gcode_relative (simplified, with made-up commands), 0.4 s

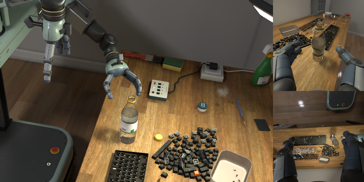R 406 -417 423, 0 0 -100, 0 100 0, 126, tips 0 -75 146, 12 74 147, -12 74 147. L 585 -185 172, 45 -83 -34, -88 -48 0, 95, tips 0 57 145, 12 -55 147, -12 -55 147. Camera 712 -1261 1027, -6 79 -61, 98 15 9

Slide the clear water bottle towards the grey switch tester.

T1 G91 G1 X0.0 Y0.0 Z0.0 A0.0 B0.0 C0.0 S111.3
T1 M100 (thumb) 0.0 12.0 0.0
T1 M100 (index) 0.0 -12.0 0.0
T1 M100 (middle) 0.0 -12.0 0.0
T2 G91 G1 X4.0 Y-8.9 Z-15.7 A0.0 B0.0 C0.0 S84.2
T2 M100 (thumb) 0.0 -6.0 0.1
T2 M100 (index) 0.0 5.4 0.0
T2 M100 (middle) 0.0 5.4 0.0
